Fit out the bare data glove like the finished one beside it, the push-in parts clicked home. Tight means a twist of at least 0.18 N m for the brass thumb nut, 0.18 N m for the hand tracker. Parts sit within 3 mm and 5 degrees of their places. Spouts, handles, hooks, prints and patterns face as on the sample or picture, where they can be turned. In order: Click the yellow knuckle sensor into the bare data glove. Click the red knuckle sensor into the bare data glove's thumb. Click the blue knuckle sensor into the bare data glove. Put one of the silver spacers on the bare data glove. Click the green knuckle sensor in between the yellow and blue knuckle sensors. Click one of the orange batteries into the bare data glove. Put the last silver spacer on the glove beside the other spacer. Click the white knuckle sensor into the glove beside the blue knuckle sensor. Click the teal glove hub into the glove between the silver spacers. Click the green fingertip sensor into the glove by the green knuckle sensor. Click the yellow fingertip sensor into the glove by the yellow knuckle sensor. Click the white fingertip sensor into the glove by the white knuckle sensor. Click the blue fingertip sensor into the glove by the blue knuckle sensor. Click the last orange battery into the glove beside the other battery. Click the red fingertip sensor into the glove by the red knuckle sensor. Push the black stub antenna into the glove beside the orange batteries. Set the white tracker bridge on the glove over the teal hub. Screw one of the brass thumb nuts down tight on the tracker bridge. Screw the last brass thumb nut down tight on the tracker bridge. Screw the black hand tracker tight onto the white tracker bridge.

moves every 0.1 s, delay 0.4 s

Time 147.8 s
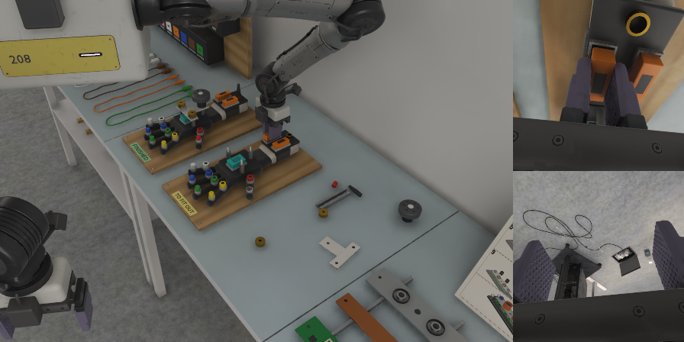C542 R425657348500600500599500510094e347620372 L511721536500600500557500418016e552612505

hold
hold
L500509499
L500505499
L500504499
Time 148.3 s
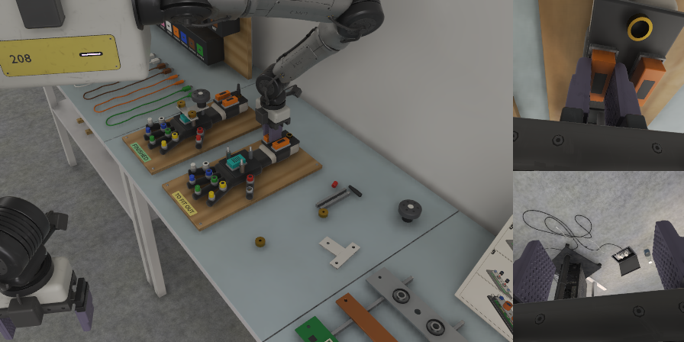C542 R425657348501600500599499510094e347620372 L511721536500600500557500418016e552612505

hold
hold
hold
L500501500
L500499500
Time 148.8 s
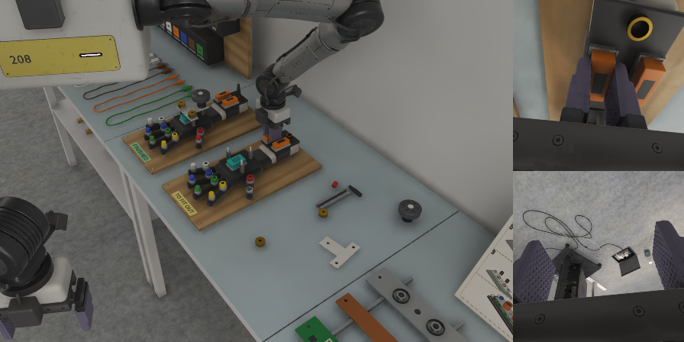C542 R425657348501600500599499510094e347620372 L511721536500600500557500418016e552612505

hold
hold
hold
L500499500500500500510
L500499500500500500508
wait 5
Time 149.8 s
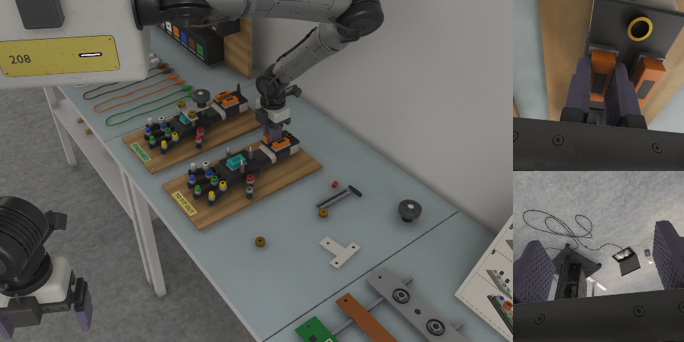C542 R425657348500600500599500510094e347620372 L511721536500600500557500418016e552612505

hold
L500489499
L502477498500504500500
L510472493500518500500
L520478486500534500497
L526492481500546500500
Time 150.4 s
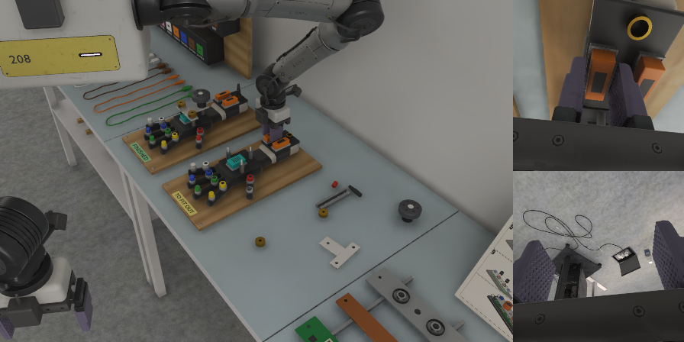C542 R425657348500600500599500510094e347620372 L511721536500600500558500418024e552612505

L529505479500551500500
L530513478500553500500
L530514478500554500500
L531514478500554500500
L531513478500554500500
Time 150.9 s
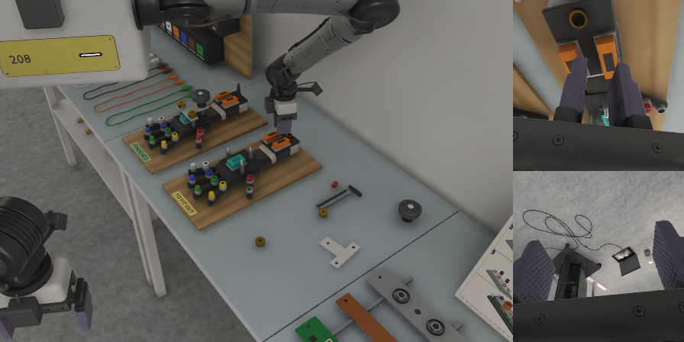C542 R425657348500600500599500510094e347620372 L520712529500600500501500400021e557602494

L530513478500554500500
L530513478500554500500
L530514478500554500500
L530514478500554500500
L529514479500552500500
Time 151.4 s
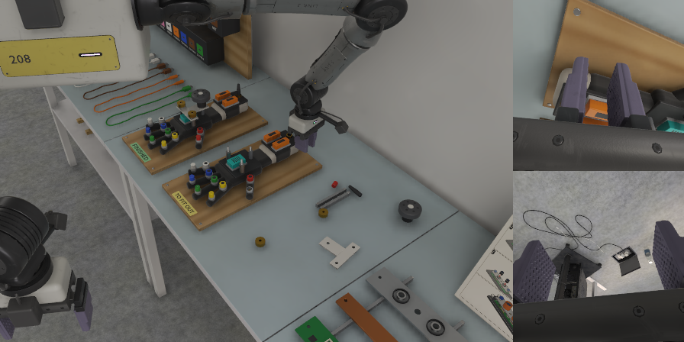C542 R425657348500600500599500510094e347620372 L536719518500600500419500441021e559600489

L527514480500548500500
L520515484500537500500
L514515490500526500500
L507510496500513500500
hold
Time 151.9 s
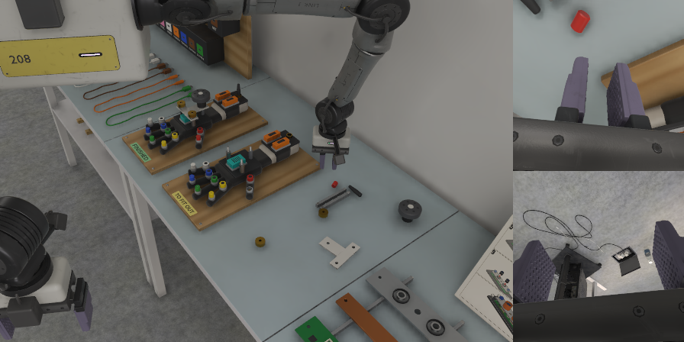C542 R425657348500600500599500510094e347620372 L550726507500600501404500528021e559601488

L500500500
hold
hold
hold
hold
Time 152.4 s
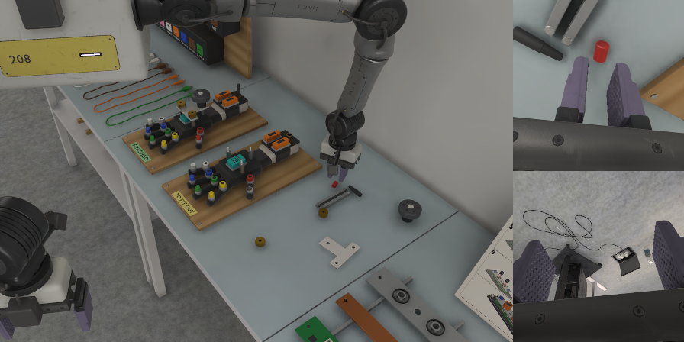C542 R425657348500600500599500510094e347620372 L554731504500600500413500550021e558604489

L500507500
L500514501
L499518501
L500516501
L501510500
hold
L500500499
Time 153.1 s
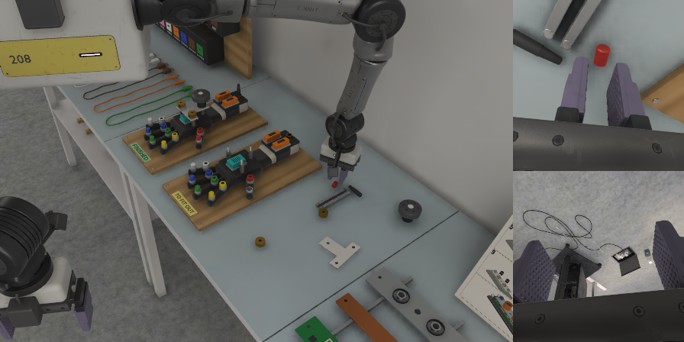C542 R425657348500600500599500510094e347620372 L554734504500600501413500550021e557608490

L500500500500500500478
L500500500
hold
hold
hold
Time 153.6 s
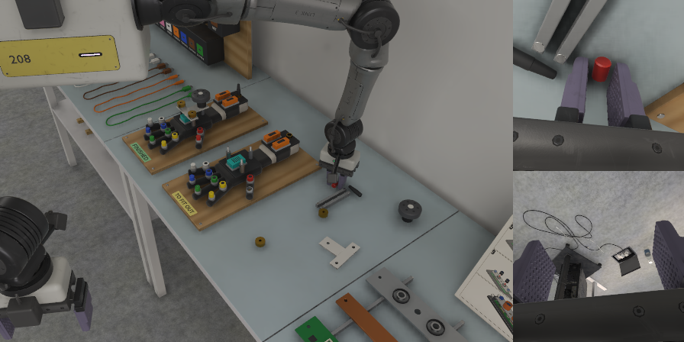C542 R425657348500600500599500510094e347620372 L554738504500600500413500550021e556611491

hold
hold
hold
L500492501499497500500
L501485504499492500500
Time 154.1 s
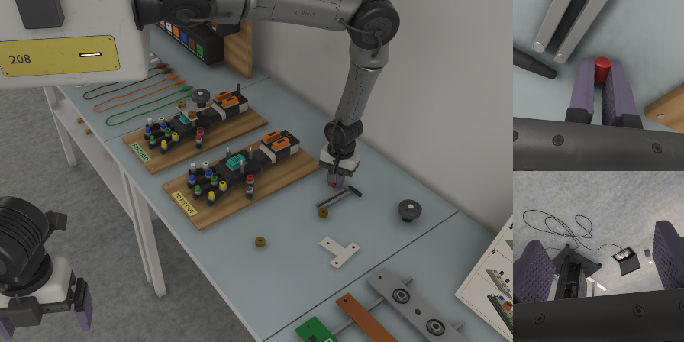C542 R425657348500600500599500510094e347620372 L554738504500600500413500550011e556611491

L503485510500480500500
L504491515500469500500
L504498518500463500500
L505503518500463500500
L504507514500471500500
L502510509500480500500
L501510505500490500500
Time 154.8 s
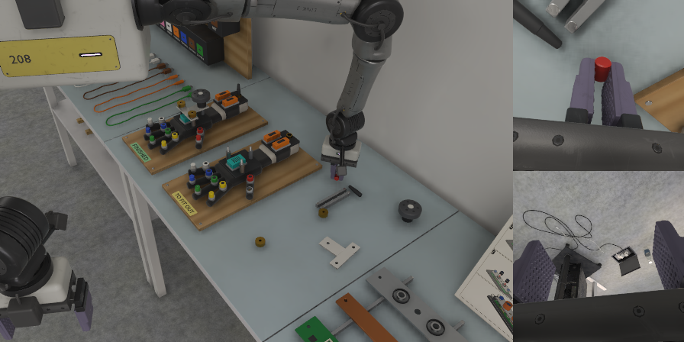C542 R425657348500600500599500510094e347620372 L555732508500600500402500520011e557606492

L501509502
L501506500
hold
L500501500
hold
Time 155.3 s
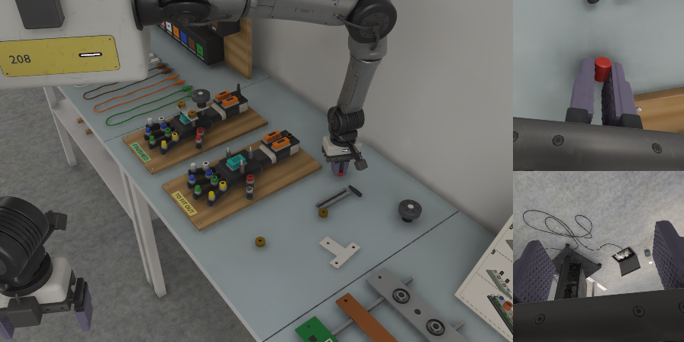C542 R425657348500600500599500510094e347620372 L557736514500600500402500482011e555611496

hold
L500500500500500500515
hold
hold
hold
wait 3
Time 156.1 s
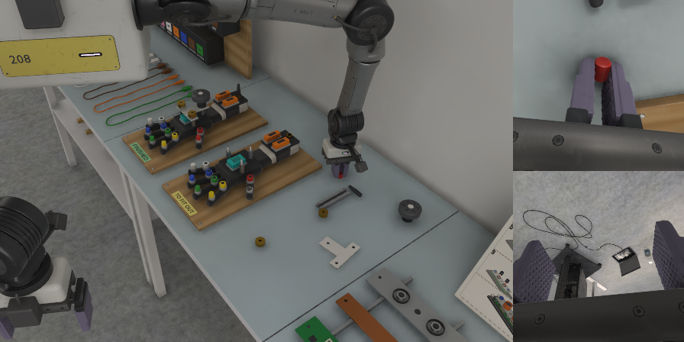C542 R425657348500600500599500510094e347620372 L557738514500600500402500482011e555612497

hold
hold
L500491499498500499500
L500483499494500499500
L501482498486500497500
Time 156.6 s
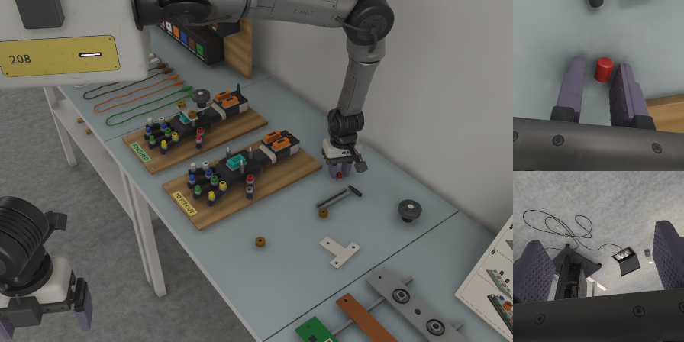C542 R425657348500600500599500510094e347620372 L557738514500600500402500482026e555612497

L501486496477500496500
L499490496472500495500
L500491496470500494500
L501492495469500494500
L501492495469500494500
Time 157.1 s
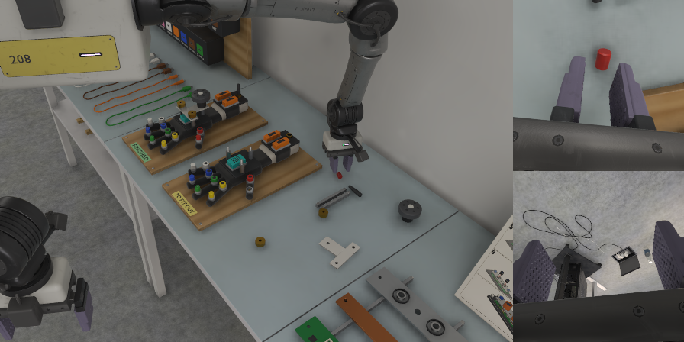C542 R425657348501600500599499510094e347620372 L557732513503599486402501482026e556608496

L501492496470500494500
L500494497472500495500
L500499498479500496500
L500504498486500497500
L500504498493500498500
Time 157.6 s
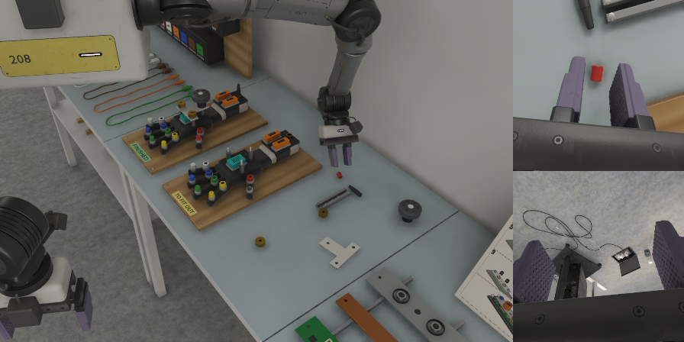C542 R425657348501600500599499510094e347620372 L558727510512575435402500482026e548617510

hold
hold
L501500500
L501501500
L501507500
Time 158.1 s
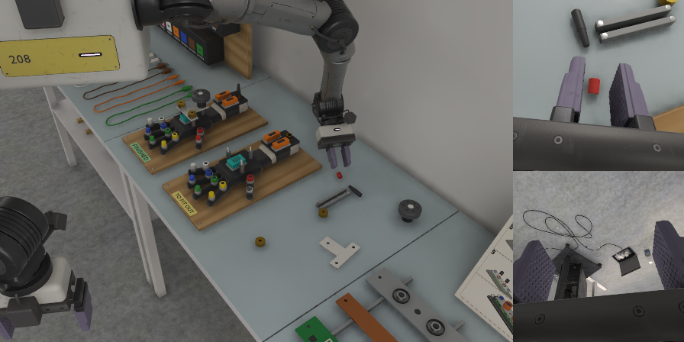C542 R425657348500600500599500510094e347620372 L557728510514558419402500483026e541626516

L500512500
L499515500
L499514500
L500509500
L500504500
hold
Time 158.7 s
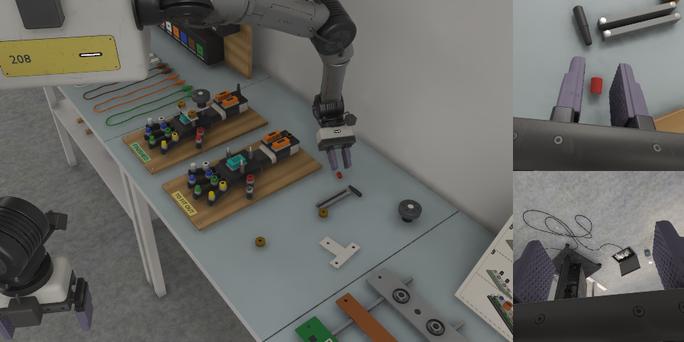C542 R425657348500600500599500510094e347620372 L558731510515558420402500483026e539630517

L500500500500500500474
hold
hold
hold
hold
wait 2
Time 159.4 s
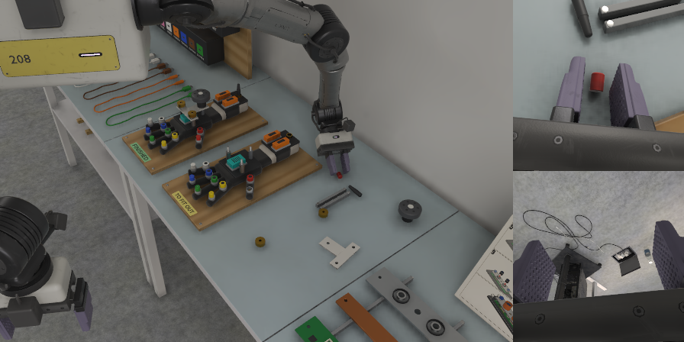C542 R425657348500600500599500510094e347620372 L557734510515558420402500482026e537633517

hold
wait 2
L498491499502497501500
L493482497506494502500
L486482494513487504500
L477490491519482506500e528462477
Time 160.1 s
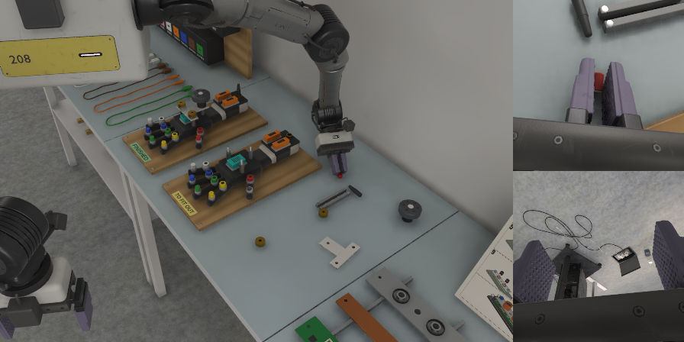C542 R425657348500600500599500510094e347620372 L557734510515558420402500482011e537633517

L468495488523477510500e527468469
L464496488525475513500e524473465
L462496489526474516500
L461495489525473519500
L459495488522473522500
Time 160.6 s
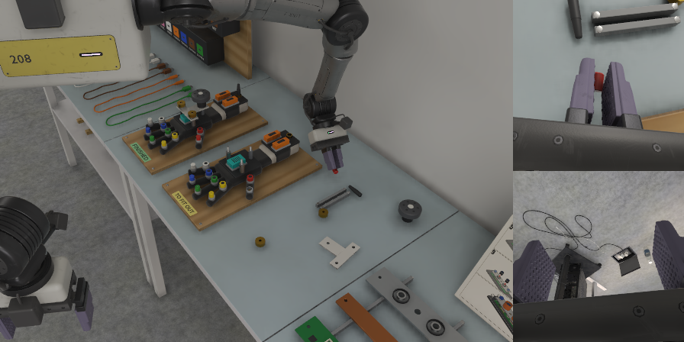C542 R425657348501600500599499510094e347620372 L552728508524571434406500466011e547619512

L458494487520473523500
L457493487518473525500
L457493485516472526500
L458493484513472528500
L457493483510473529500
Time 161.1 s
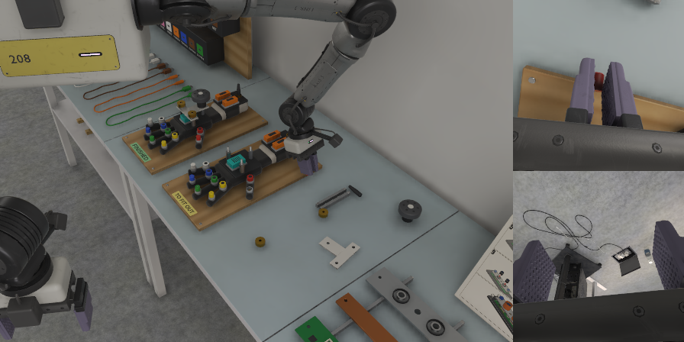C542 R425657348500600500599500510094e347620372 L531725502516598486434500425011e557606494

L464494485507477525500
L473497488504482519500
L479499490502486515500
L481500491501487514500
L484506491500489512500
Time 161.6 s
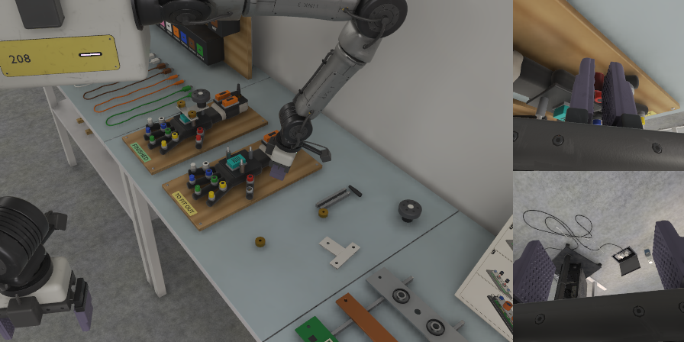C542 R425657348500600500599500510094e347620372 L511722495474596508472500404011e558604489

L487514494500491510500
L491514497501495506500
L496508499
hold
hold
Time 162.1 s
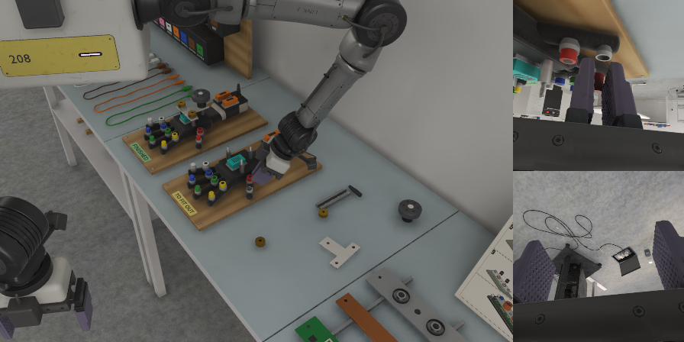C542 R425657348500600500599500510094e347620372 L498722490445584500499499400011e557610485

hold
hold
L500502500
L500505500
L500507500
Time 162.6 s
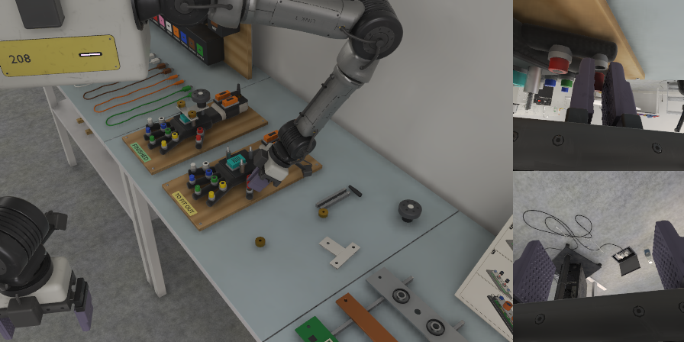C542 R425657348500600500599500510094e347620372 L497725489442582499502500400011e557613484

L500507500
L500507500
L498509500
L497510500
L497512500
L497512500500500498500
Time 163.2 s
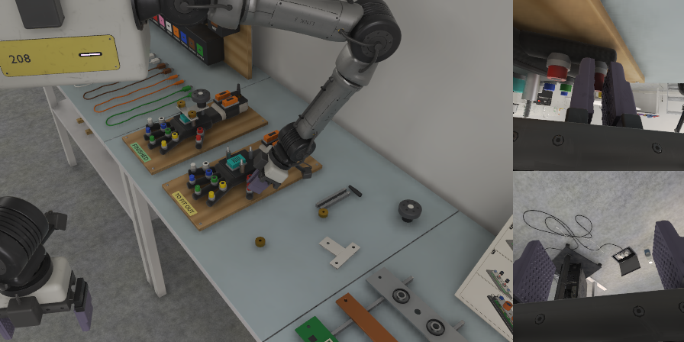C542 R425657348501600500599500510094e347620372 L497727489442582499502500400011e556615484

L497511500
L498507500
L499503500
L499502500
hold
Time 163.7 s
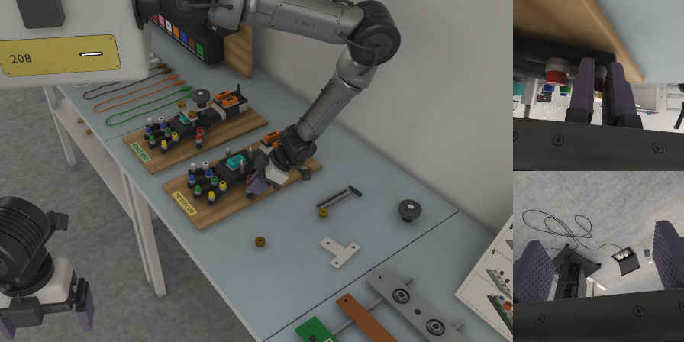C542 R425657348501600500599499510094e347620372 L497728489440580498503500400012e556616484

hold
hold
L500501500
L500499500
hold
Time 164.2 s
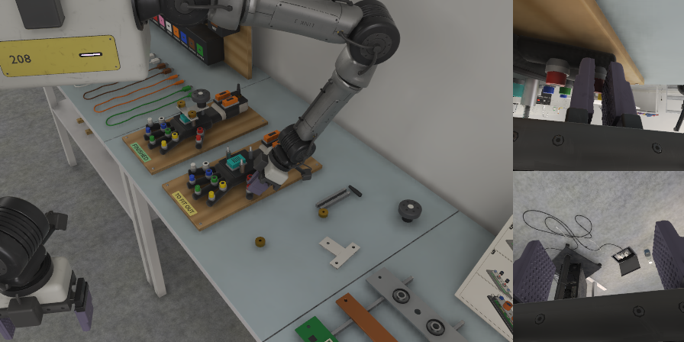C542 R425657348501600500599499510094e347620372 L497728489442581499502500400011e556616484

hold
hold
L500499500500500500510
L500499500500500500508
hold
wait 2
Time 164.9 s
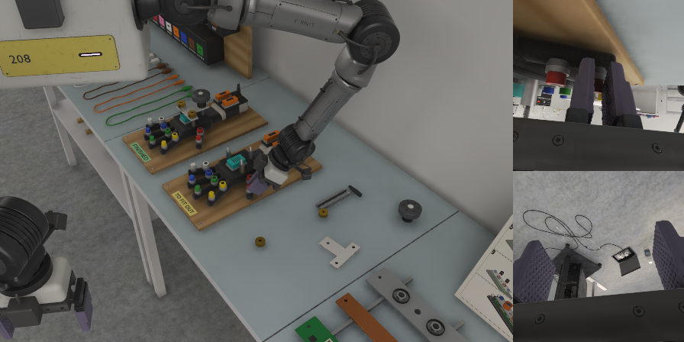C542 R425657348500600500599500510094e347620372 L497728489443582499502500400011e556616484

hold
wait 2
L501489500
L505479500500499499500
L520480502500495495500
L535489504501492491500
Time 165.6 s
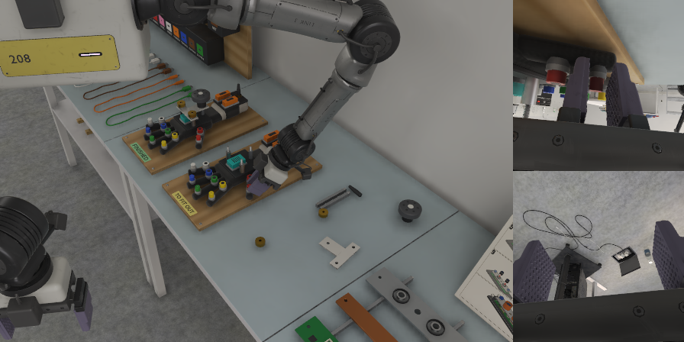C542 R425657348500600500599500510094e347620372 L497728489442582499502500400019e556615484

L546496506501489489540
L556503505502487486500
L564507506503485484500
L567509506504485484500
L568509507505484484500
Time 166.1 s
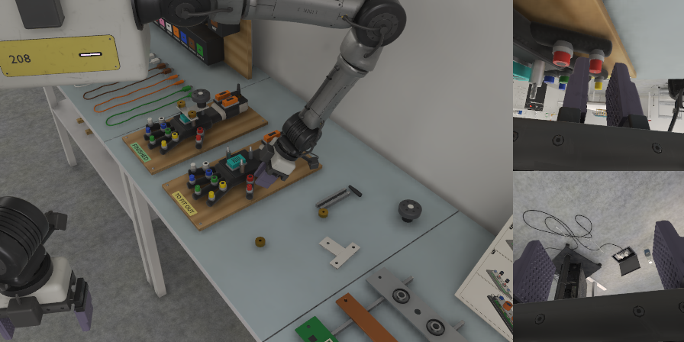C542 R425657348501600500599499510094e347620372 L504721490448585496508500400019e558606487

L568509507506484484500
L567509508507484484500
L565509508507485485500
L557510508507487487500
L542512506505491491500
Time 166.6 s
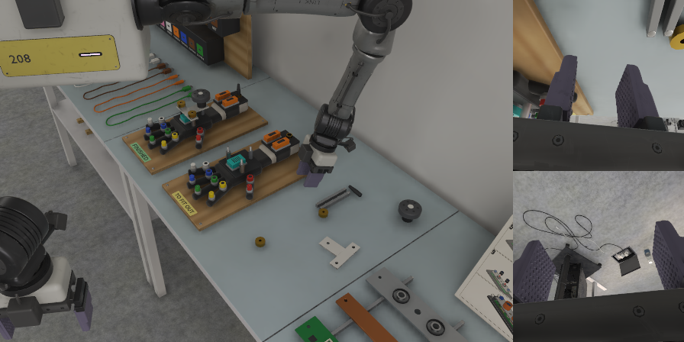C542 R425657348501600500599499510094e347620372 L535724492473596491533500406043e559599486

L525512503503494495500
L511508502502497497500
hold
hold
L500501500500500500500
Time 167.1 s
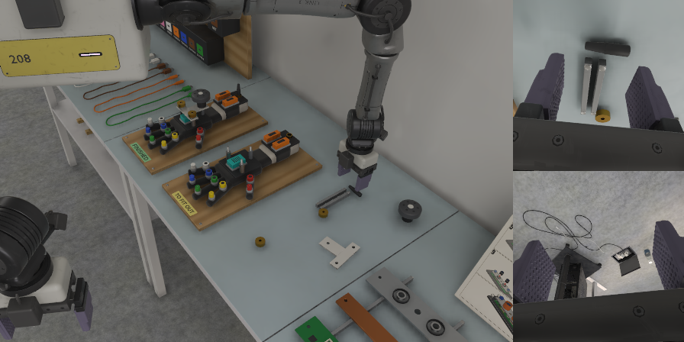C542 R425657348501600500599499510094e347620372 L565729496499600499555500416059e559603488

hold
hold
L500507500
L500514500
L499518500
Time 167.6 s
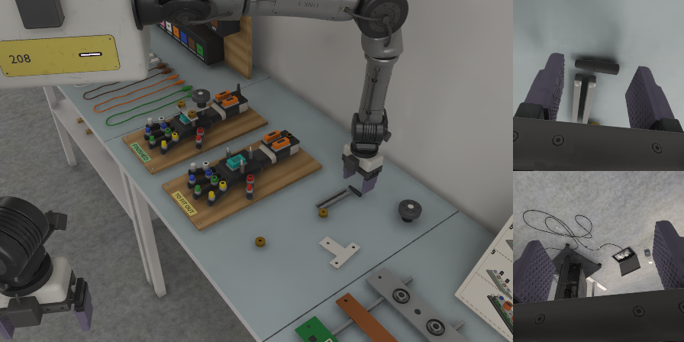C542 R425657348500600500599500510094e347620372 L567731496500600500556500417059e558603488

L500516499
L501510499
hold
hold
L500499500500500500460
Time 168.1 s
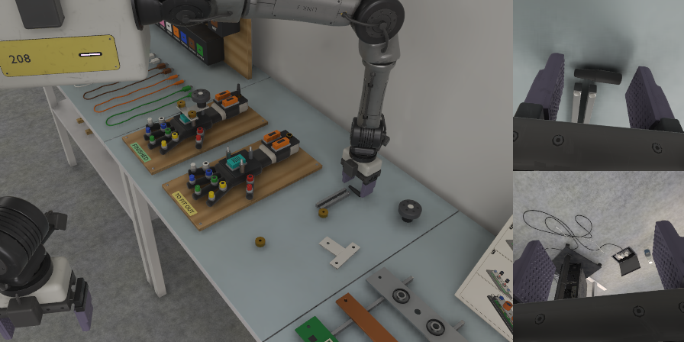C542 R425657348500600500599500510094e347620372 L567736496500600500556500417059e557610489

L500499500500500500460
L500500500500500500460
hold
hold
L500500500500500500460
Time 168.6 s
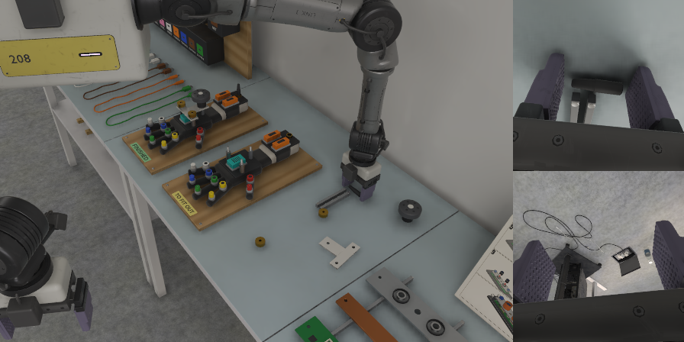C542 R425657348500600500599500510094e347620372 L567738496500600500556500417059e557611489

L500500500500500500490
L500500500500500500490
L500500500500500500490
hold
hold
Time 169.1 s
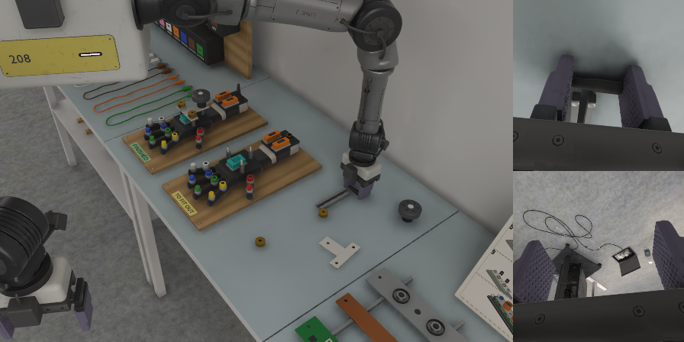C542 R425657348500600500599500510094e347620372 L567738496500600500556500417045e557611489

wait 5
L501500501
hold
hold
hold
L499491504
L499484510
L499485524
L497495535
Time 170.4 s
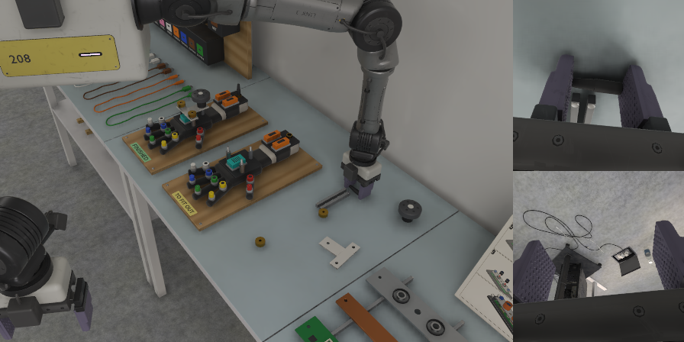C542 R425657348500600500599500510094e347620372 L567738496500600500556500417044e557611489

L496505534
L497510523
L499511510
L500509503
L500506501
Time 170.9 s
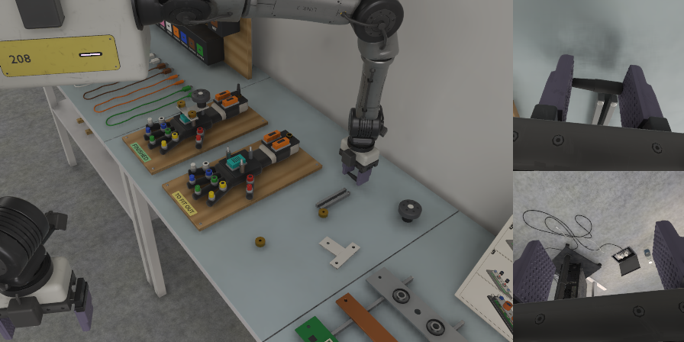C542 R425657348500600500599500510094e347620372 L566734508500600500556500417044e557608492

L500503500
hold
hold
hold
L500500500500500500515
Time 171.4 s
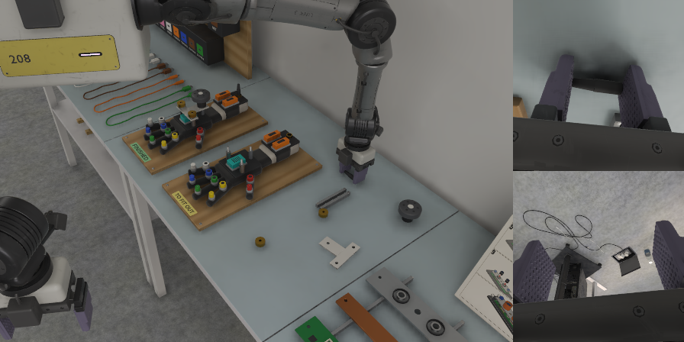C542 R425657348500600500599500510094e347620372 L566738511500600500556500417044e555612494

hold
hold
hold
hold
hold
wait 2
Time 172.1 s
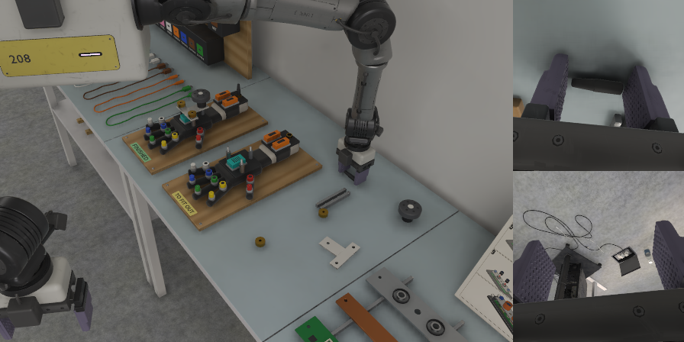C542 R425657348500600500599500510094e347620372 L566738511500600500556500417058e555612494

L500490500500501500500
L501481500501502499500
L502481500502506497500
L500488500502510495500
L498493500503511494500
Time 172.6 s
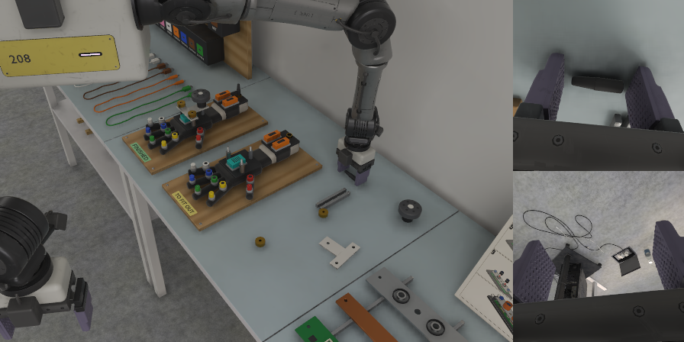C542 R425657348500600500599500510094e347620372 L566737511500600500556500417059e556611494

L499494501503511494500
L501493500503512494500
L501494501503515492466
L501496501504520488500e501501493
L502498501504524485500e500505495
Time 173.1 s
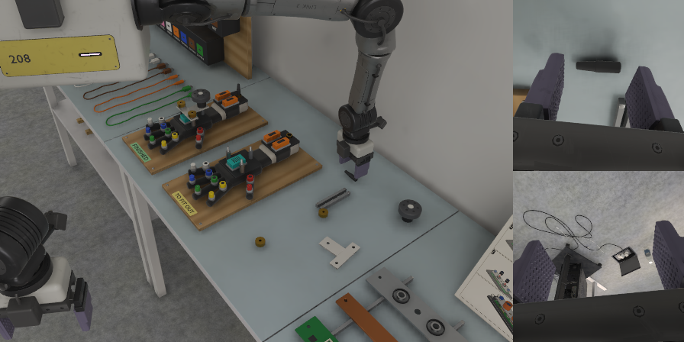C542 R425657348500600500599500510094e347620372 L566730511509600503543499410059e558604491

L502498500503529482500
L502498500502533480500
L500497499499535479500
L500497497496536478500
L500496496493536479500
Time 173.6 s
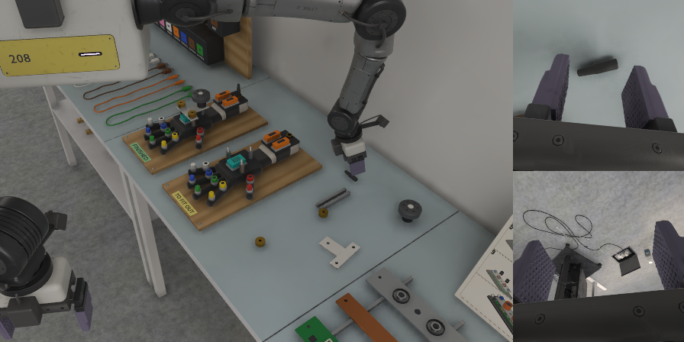C542 R425657348500600500599500510094e347620372 L567728511528596503513499401047e558604489

L499496496490535480500
L498497495488534482500
L496498496487533484500
L496502496488527488500
L497506498491518492500
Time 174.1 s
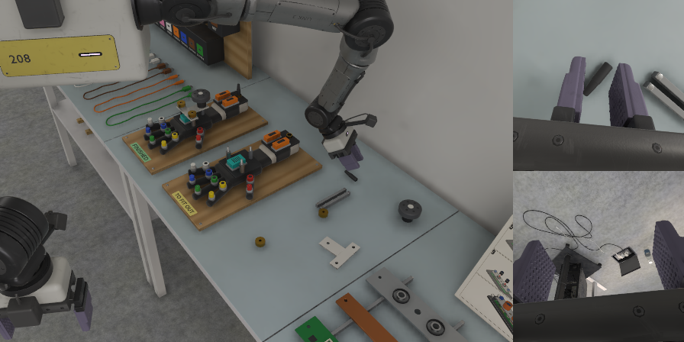C542 R425657348501600500599499510094e347620372 L567726510555577466447500415025e554615496

L499506498495510496500
L500503499
hold
hold
L501507500
